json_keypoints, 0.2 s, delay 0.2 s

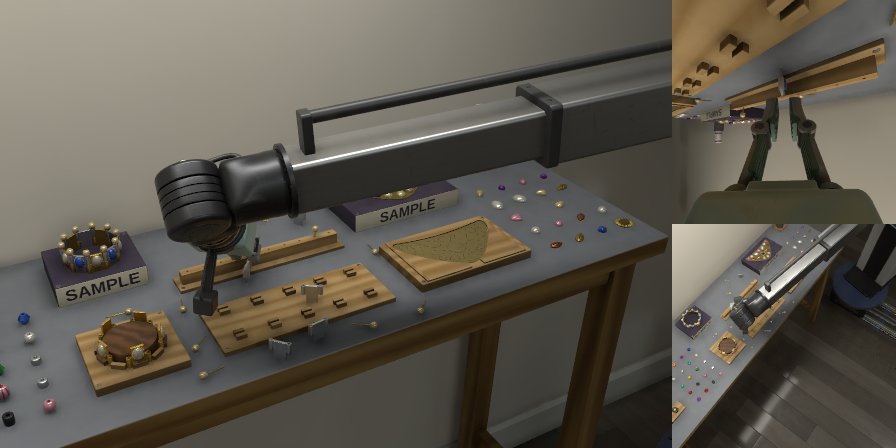R 995 -112 909, -32 -64 -70, 90 -44 0, 12. Base. Camera 1120 754 1447, -24 -83 -50, -96 28 0
{"arm": {"points": [1032.4, -35.3, 993.3, 980.1, -104.8, 909.0, 1009.2, -119.0, 909.0]}, "base": [0.0, 0.0, 0.000]}

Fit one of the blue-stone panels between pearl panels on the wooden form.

{"arm": {"points": [1032.0, -35.0, 974.5, 980.2, -104.9, 890.2, 1009.5, -119.0, 890.2]}, "base": [0.0, 0.0, 0.001]}
